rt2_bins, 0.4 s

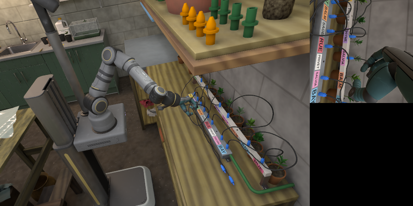R 544 -178 204, 48 -46 -74, 77 62 11, 10, tips 14 23 91, 14 56 92, 5 36 62. Base. Camera 316 -849 814, 5 80 -60, 98 -16 -13

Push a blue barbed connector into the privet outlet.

0 133 54 119 136 139 88 221 128 128 128 128 128 128 128 128 128 128 128 128
